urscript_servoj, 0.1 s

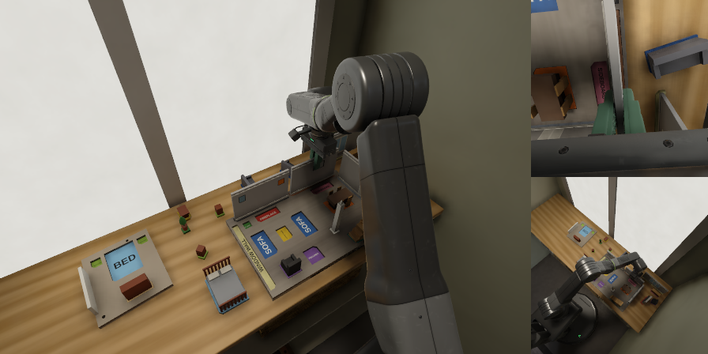R joints 21 52 62 0 65 -108, 615 -280 112, 1 0 -100, 100 -5 1, 8. Torso joints 445. Base. Camera 123 221 731, 60 -38 -70, -55 -84 -2
servoj([0.3640, 0.9090, 1.0856, 0.0041, 1.1399, -1.8892])
rq_move(237)
set_torso([0.445])
set_base([0.000, 0.000, 0.0000])

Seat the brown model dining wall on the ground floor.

servoj([0.3647, 0.9089, 1.0851, 0.0043, 1.1413, -1.8899])
rq_move(203)
